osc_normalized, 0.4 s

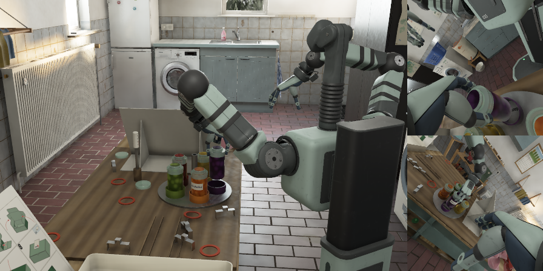R 354 -58 333, 0 0 -100, 63 78 -1, 81, tips 13 -10 103, 18 89 104, 3 90 105, -11 90 102. L 410 191 175, 0 0 -100, 14 99 0, 52, tips 13 -7 105, 20 -72 105, 5 -72 105, -8 -35 47. Base. Camera -886 874 720, 85 -41 -31, -44 -90 0

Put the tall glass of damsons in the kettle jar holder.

[0.000, 0.000, 0.000, 0.000, 0.000, 0.000, -1.00, 0.000, 0.000, 0.000, 0.000, 0.000, 0.000, 0.000, 0.000, 0.000, 0.000, 0.000, 0.000, 0.001, 0.002, -0.042, 0.000, 0.000, 0.000, 0.07, 0.000, 0.000, 0.000, 0.000, 0.000, 0.000, 0.000, 0.000, 0.000, 0.000, 0.000, 0.000, 0.000, 0.000, 0.000]
